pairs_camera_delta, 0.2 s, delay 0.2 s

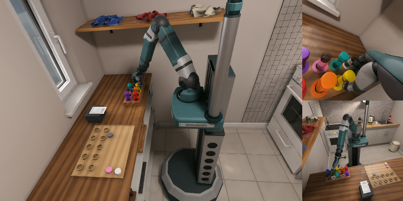R -118 -141 1400, 7 79 61, -63 -44 65, 40, tips 15 19 124, 21 75 126, 4 74 125. Base. Camera 870, -10 -78 -62

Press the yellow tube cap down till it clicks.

position x=-1 y=-11 z=-10 rotation rx=+0.5 ry=-1.1 rz=-1.9 grip=-1 thumb thumb_x=+0 thumb_y=+1 thumb_z=+0 index index_x=-1 index_y=+0 index_z=+0 middle middle_x=+0 middle_y=+0 middle_z=+0 | base forward=+0 left=+0 turn_left=+0.0
